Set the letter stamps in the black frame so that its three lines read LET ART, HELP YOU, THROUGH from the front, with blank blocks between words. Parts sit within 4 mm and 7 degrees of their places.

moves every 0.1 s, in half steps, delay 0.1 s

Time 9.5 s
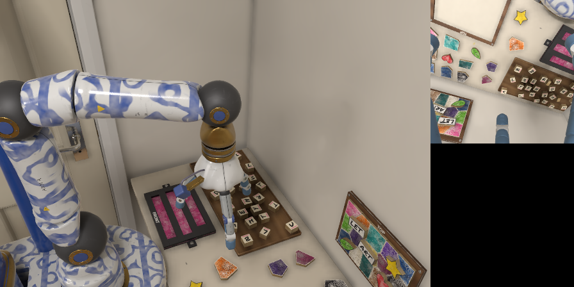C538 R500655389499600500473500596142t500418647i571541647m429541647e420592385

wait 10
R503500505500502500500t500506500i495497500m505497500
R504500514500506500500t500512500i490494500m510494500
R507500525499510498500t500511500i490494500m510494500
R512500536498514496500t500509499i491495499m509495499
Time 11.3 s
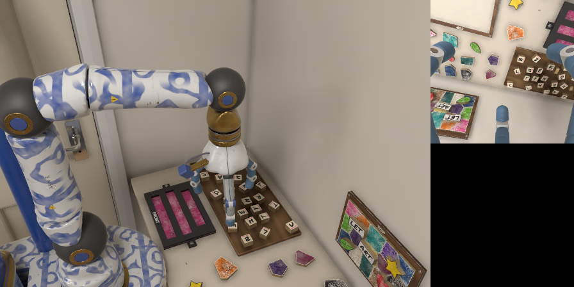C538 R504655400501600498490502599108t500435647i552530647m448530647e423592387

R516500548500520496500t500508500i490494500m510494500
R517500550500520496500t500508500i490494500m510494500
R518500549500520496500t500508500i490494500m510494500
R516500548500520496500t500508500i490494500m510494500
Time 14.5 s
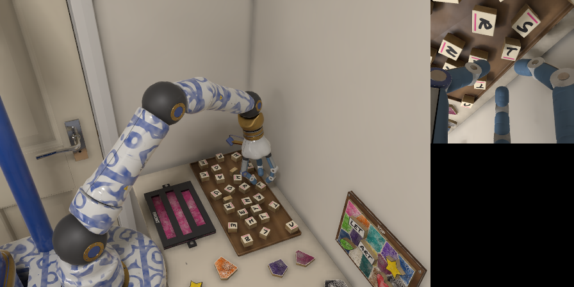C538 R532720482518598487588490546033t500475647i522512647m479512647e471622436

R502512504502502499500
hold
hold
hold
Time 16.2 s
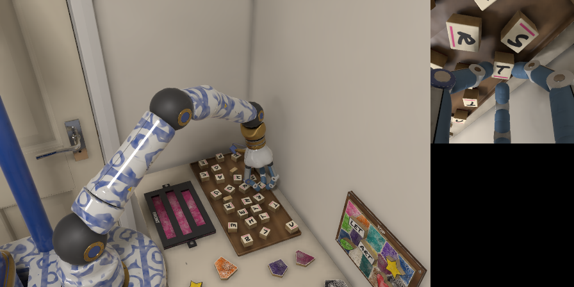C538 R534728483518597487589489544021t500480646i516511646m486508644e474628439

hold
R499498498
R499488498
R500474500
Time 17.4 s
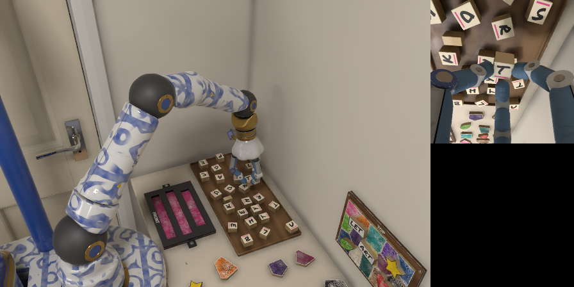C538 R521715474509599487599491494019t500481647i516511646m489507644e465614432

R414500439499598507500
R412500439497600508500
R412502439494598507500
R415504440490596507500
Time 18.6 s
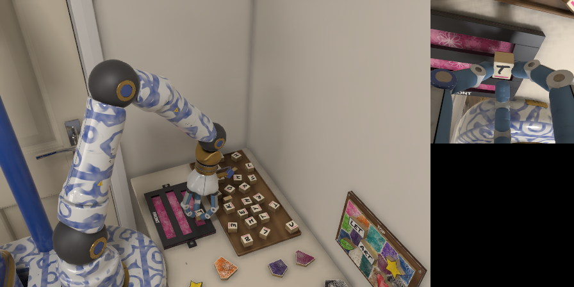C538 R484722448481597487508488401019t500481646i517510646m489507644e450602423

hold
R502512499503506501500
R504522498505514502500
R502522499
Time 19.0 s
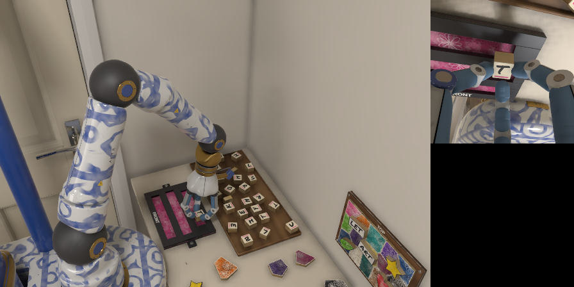C538 R484723448481597488506489401019t500481646i517510646m489507644e451603423

R500516500
R499512498
Rt500503499i498496499
R500504500t500501500i499499500
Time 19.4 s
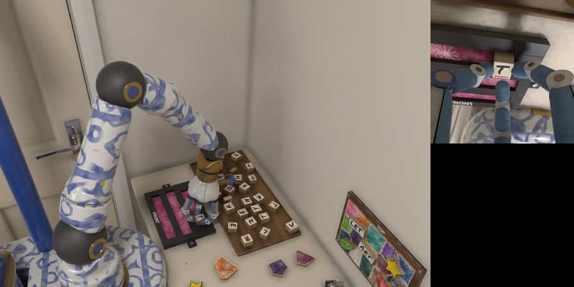C538 R484727448479597490502490400019t500481646i517510646m489507644e453604425

Rt500499500i501500500
Rt500499500i501501500m499501500
Rt500498500i502501500m498501500
Rt500497500i502501500m497502500
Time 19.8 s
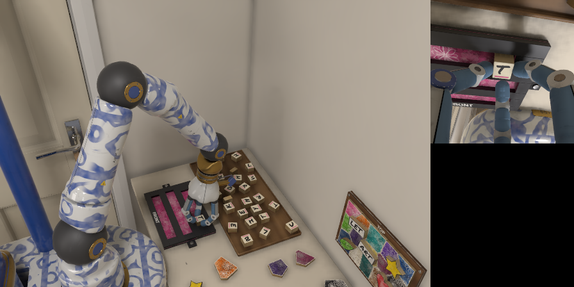C538 R484728448479597490502490400021t500479647i518512647m488507644e453604425

Rt500496499i503501499m496502500
Rt500497500i502500500m494503501
Rm494503502
R500494500m495503502
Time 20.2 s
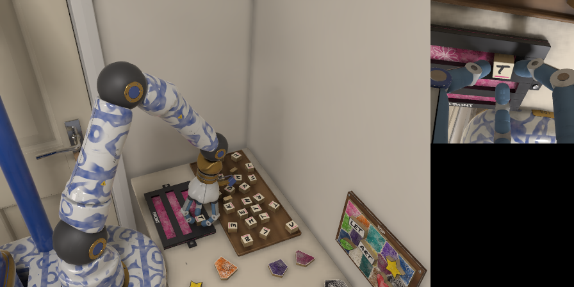C538 R484728448479597490502490400028t500476646i520512646m484509644e453604425

R502488499
R504480500502498499500m498501501
R511476504502494499500t500498500i502501500m497502501
R534476515506478499500m497501500
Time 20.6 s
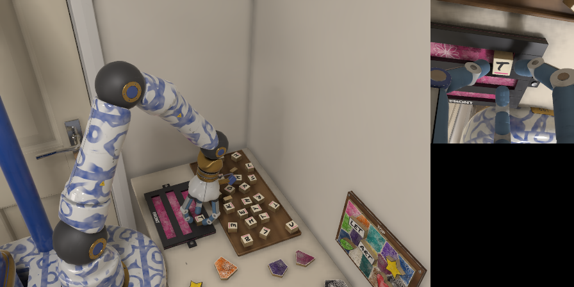C538 R484725448480597491502491400033t500475647i521512647m480512646e452603424

R561482531510458498500m498501500
R589490544515436493500
R612496556518422492500
R623502560517416490500
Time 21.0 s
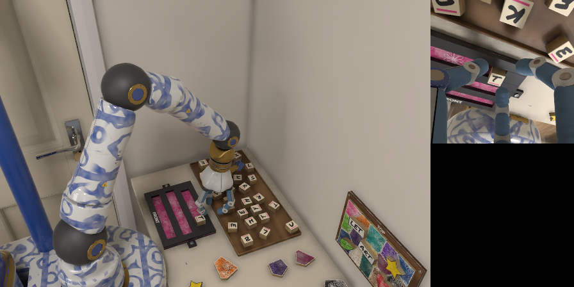C538 R497722454484598492532498405037t500473647i523513647m477513647e456606425

R624508562516414488500
R610512557512420488500
R593512547510434489500
R564510532507456492500
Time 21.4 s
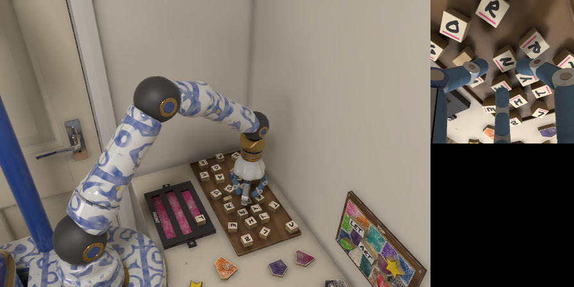C538 R522723467494600497581503441037t500473647i523513647m477513647e470616429

R536508516504476494500
R514504507503488496500
hold
hold
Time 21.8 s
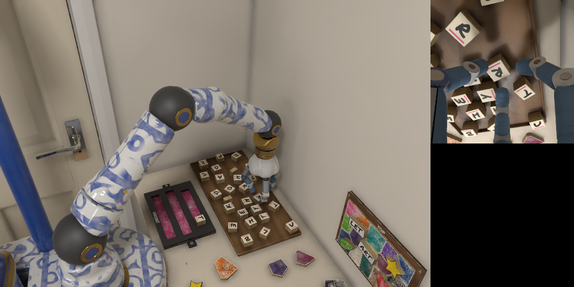C538 R532725472498600499592501461037t500473647i523513647m477513647e476622431

hold
R496506502501500497500
R497512504
R496514502
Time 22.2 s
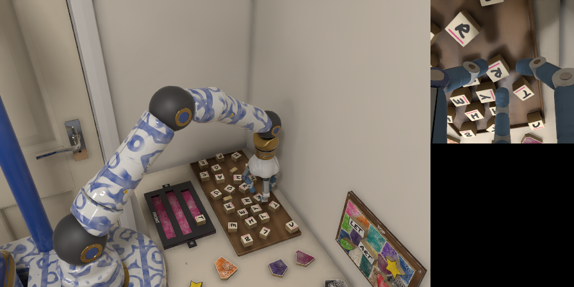C538 R532725472499600500592501461037t500473647i523513647m477513647e476621430

R500516500t500503500i497498500m502499500
R500514500t500505500i495497500m504497500
R500510500t500505500
Rt500503499i496498499m504498499
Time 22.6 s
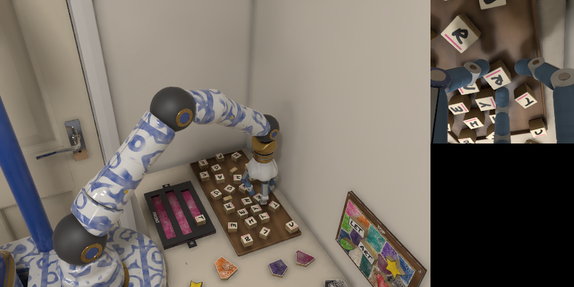C538 R531728472500600500592500461033t500476647i521512647m479512647e476622431

Rt500504498i495497497m506497497
hold
Rt500505499i496498499m505495498
Ri498499500
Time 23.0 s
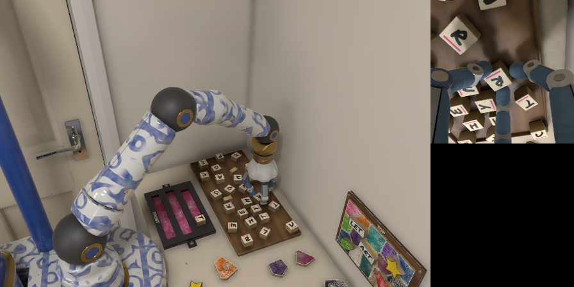C538 R531729472500600500592500461025t500478646i515509645m482512646e477623431

hold
R500498500
R500488500
R499476498
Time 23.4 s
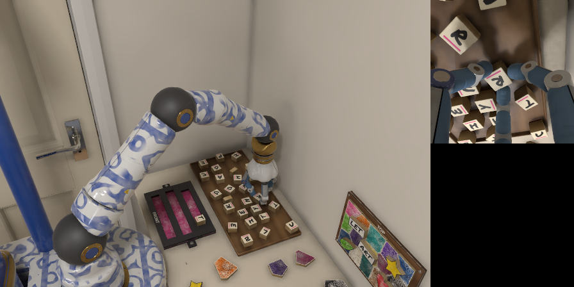C538 R531729472500600500592500461023t500479647i514508645m482512646e476623431

R495462498500496500500t500503498m502494498
R488454497500490500500i501500501m502494499
R464456488500472500500t500503499
R433464480500452500500t500504499i500500499
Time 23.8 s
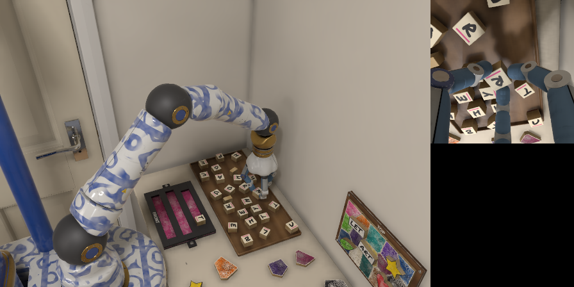C538 R529720472500600500594500467024t500478646i514508645m481511647e472616428

R401478471498428501500m504495498
R377492464498408501500t500505498i499500499
R364498460499400503500m505495497
R366502459499400503500
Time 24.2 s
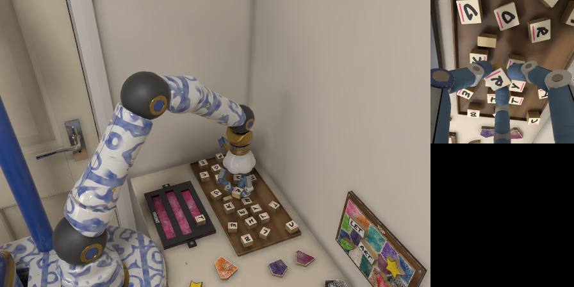C538 R511717466500600500599500514024t500478647i514508644m481511647e463606420

R385510466499414503500
R409518474497432504500
R442526485497458504500
R472530491499478503500
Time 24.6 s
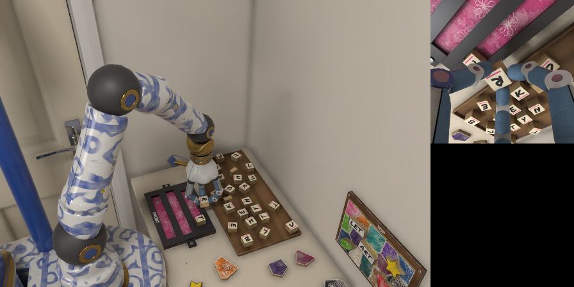C538 R486719458500600500571500570023t500479646i513508644m482512646e452599412

R490526498
R497518499
hold
Rm503494498
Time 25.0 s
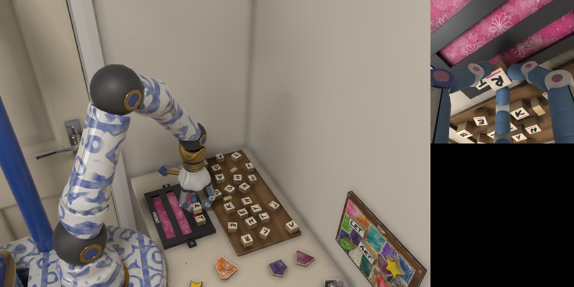C538 R482724457499600499564501577023t500479646i513508644m482512646e454600413

hold
hold
R501506497500496500500
R501510493500494500500
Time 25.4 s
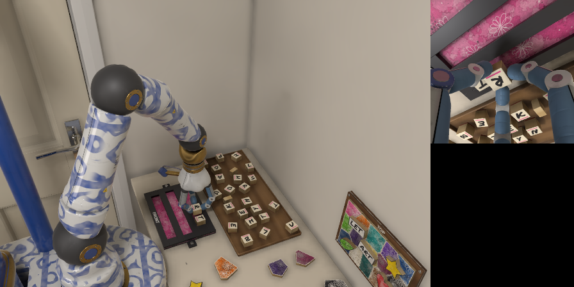C538 R482724457499600499564501577023t500479646i513508644m481511646e454600413

R502512495
R501514497499498498500
R503512496
R502506495t500503499m503495498
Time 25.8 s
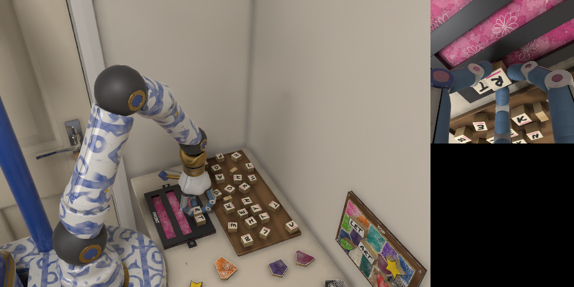C538 R482727456499600499562501579023t500479646i513508644m481511646e455601414

R502504495t500501500m501498500
R502502495t500499500m499500500
Rt500499500i501501500m499501500
Rt500498499i502501500m498501499
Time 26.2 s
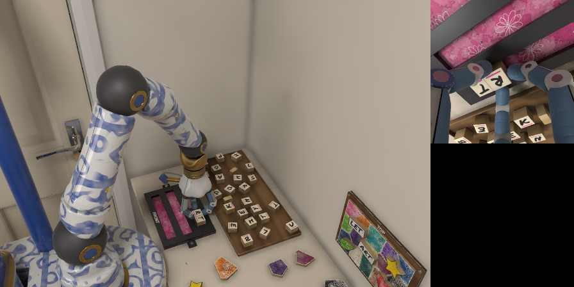C538 R483728455499600499562501579025t500478647i513508644m480512647e456601415

Rt500498499i503502500
R500500500t500497500i504502500m497501500
Ri505503501
R500492500i506503502
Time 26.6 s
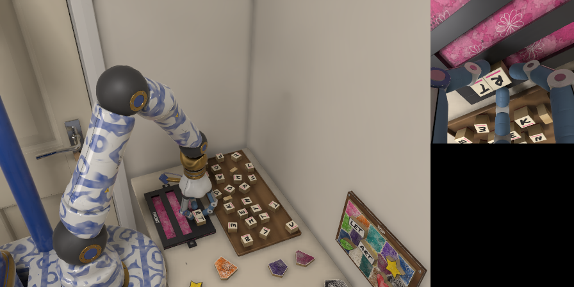C538 R483728455499600499562501579030t500475646i516510644m479513646e456601414

R500484500t500499500
R501474502503500501500i504502501
R504468509i502501501
R513468527508502503500
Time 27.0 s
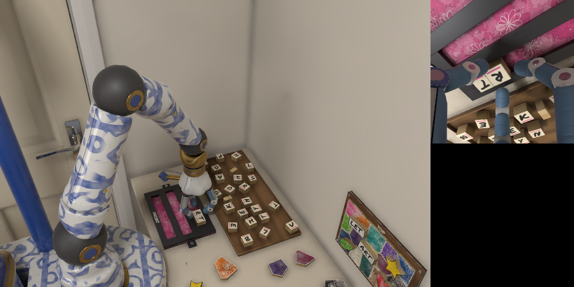C538 R483725455499600500562501579036t500473646i522512646m477513646e454600413

R522476552516504506500
R533488575524506509500
R541498593531508510500
R546504600534508511500
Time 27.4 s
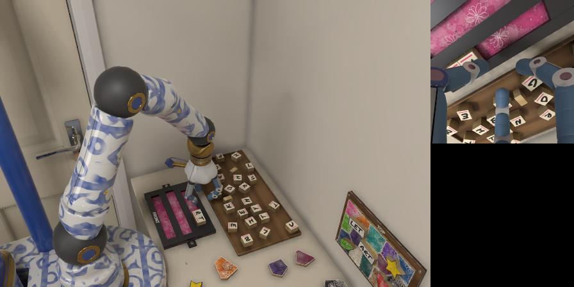C538 R488720469494599513565494576037t500473646i523513647m477513646e460602413

R546508600534508511500
R540512591532508512500
R534514577527506510500
R525512553520504506500
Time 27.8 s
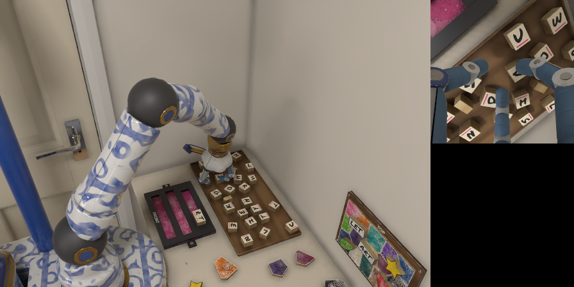C538 R496721488488594533569484570037t500473646i523513647m477513646e471609415

R514508529512502503500
R505504511
hold
R500500500
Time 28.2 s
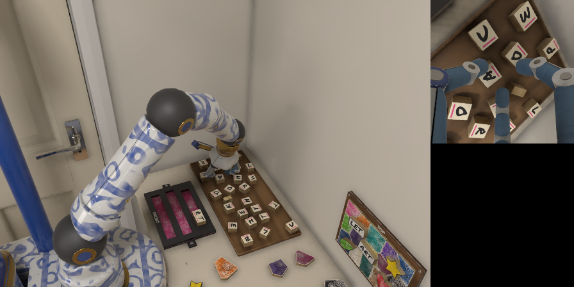C538 R500723496486590541571480567037t500473646i523513647m477513646e477614416

hold
R500500500
R497506499
R496512497501502497500
R497516499
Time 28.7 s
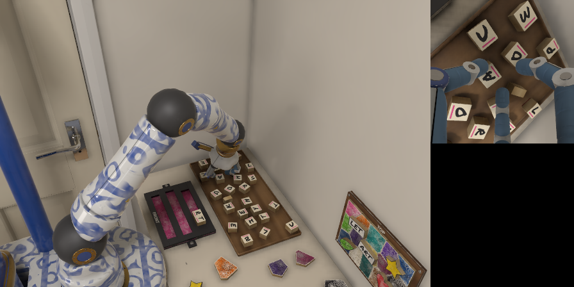C538 R499724496486590542571480567037t500473646i523513647m477513646e478614416

R499516498t500502500i498499500m502499500
R500514500t500504500i496498500m504498500
R500508500t500504500
R500504500t500500501i499499500m500499500
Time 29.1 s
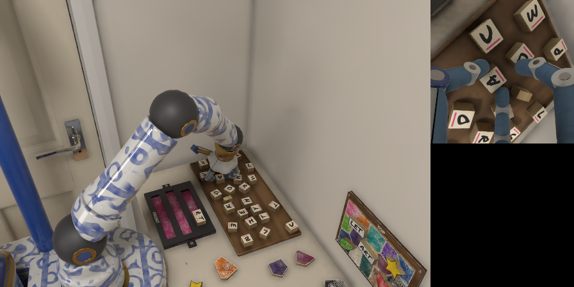C538 R499727496488590542572479567034t500475646i521512647m478513646e479616416

Rt500503499i495497498m505497498
Rt500504499i495497498
Rt500505498i495497498m506496498
Ri497498499
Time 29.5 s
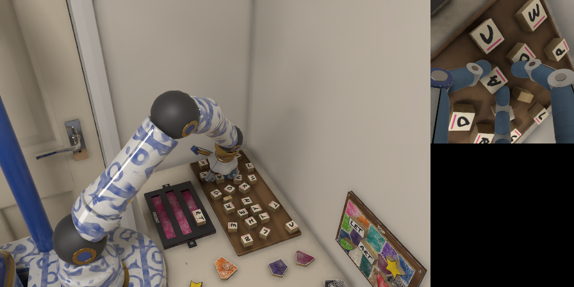C538 R499728496488590542572479567027t500477646i517510645m482512646e479616417

hold
R500498500t500504499
R500488500
R499476498
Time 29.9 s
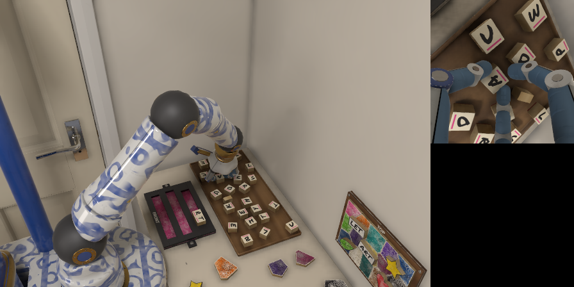C538 R499727496488590542572479567024t500478646i514508644m483512646e479616417

R498464496499496498500m503495499
R496456495498490496500
R486456484493474494500
R478464471489452492500
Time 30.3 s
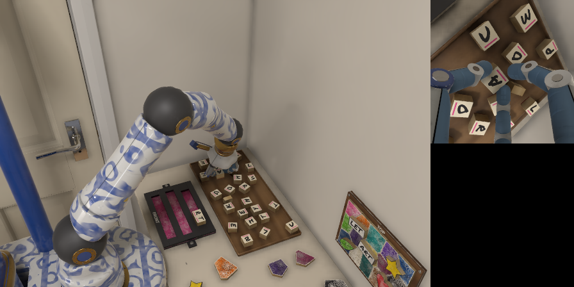C538 R499721495487590541569478569024t500478646i514508644m482512646e475612415

R468478455487428491500
R459492444485410492500m503494498
R454500440487398495500
R453502438490396502500
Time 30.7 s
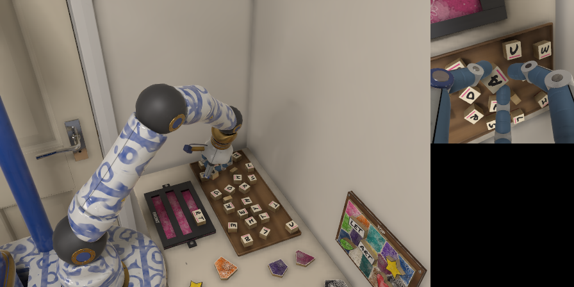C538 R492715486477594525526482595024t500478646i514508644m482512647e473610412

R453502438493396510500
R454504440496400515500
R460510448498412519500
R470520459500432518500
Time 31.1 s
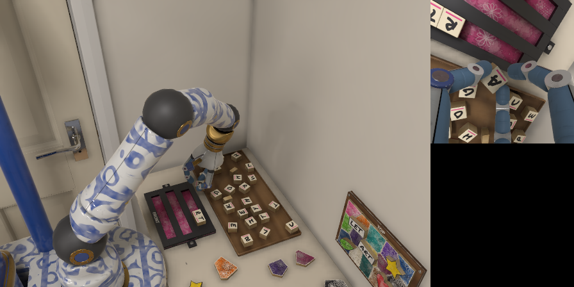C538 R481716472464593498454484588024t500478647i514508644m482511647e477612411

R480528476501458513500
R488530488501478506500
R496524495499492503500
R499518498
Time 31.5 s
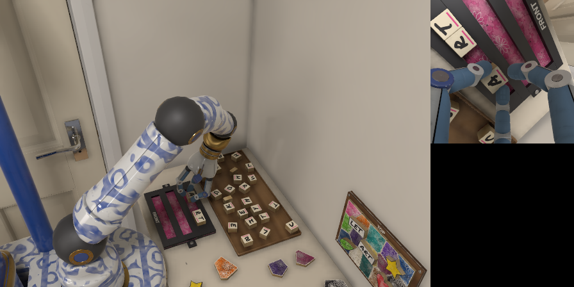C538 R477721465459590484428478566024t500478647i514508644m482511647e483618413

hold
R500502500
hold
hold
